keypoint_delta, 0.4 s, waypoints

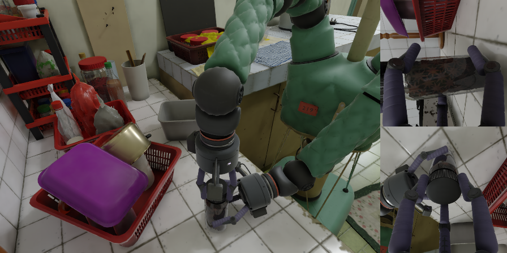R 33 401 307, 0 100 0, -91 0 -41, 51. L 16 484 315, -96 17 -22, 3 85 53, 78. Camera 1232, -4 59 81, 100 7 0

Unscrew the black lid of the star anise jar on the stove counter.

R499500500445499521557499479 L500501500500483489501515510
